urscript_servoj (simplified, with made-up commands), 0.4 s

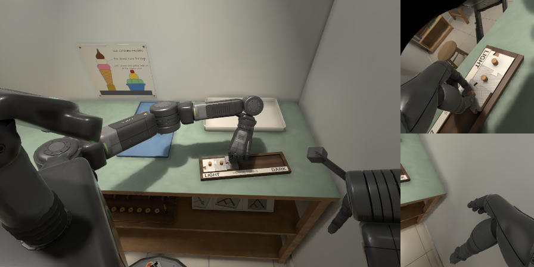R joints 92 48 -58 103 -116 95 -134, 544 -234 236, 0 0 -100, 100 0 0, 96, tips 15 -12 123, 21 106 124, 4 106 125, -13 107 122, -28 104 102. L joints 85 18 -72 49 104 -109 -109, 538 140 49, 2 6 -100, 82 57 5, 1, tips 15 -35 125, 16 -58 126, 6 -44 66, -10 -41 59, -22 -40 53. Torso joints 234. Base. Camera 165 -251 693, 37 63 -69, 85 -53 -3
right: servoj([1.6028, 0.8330, -1.0162, 1.7936, -2.0171, 1.6580, -2.3329])
right: rq_move(0)
right: set_thumb([0.015, -0.012, 0.123])
right: set_index([0.021, 0.106, 0.124])
right: set_middle([0.004, 0.106, 0.125])
right: set_ring([-0.013, 0.107, 0.122])
right: set_little([-0.028, 0.104, 0.102])
left: servoj([1.4793, 0.3112, -1.2633, 0.8518, 1.8120, -1.9034, -1.9057])
left: rq_move(251)
left: set_thumb([0.015, -0.035, 0.125])
left: set_index([0.016, -0.058, 0.126])
left: set_middle([0.006, -0.044, 0.066])
left: set_ring([-0.010, -0.041, 0.059])
left: set_little([-0.022, -0.040, 0.053])
set_torso([0.234])
set_base([0.000, 0.000, 0.0000])

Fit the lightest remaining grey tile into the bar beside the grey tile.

left: servoj([1.4629, 0.3022, -1.2474, 0.7947, 1.8274, -1.9109, -1.9598])
left: rq_move(255)
left: set_thumb([0.016, -0.042, 0.123])
left: set_index([0.017, -0.051, 0.124])
left: set_middle([0.006, -0.044, 0.065])
left: set_little([-0.021, -0.040, 0.053])
set_base([0.000, 0.000, -0.0003])
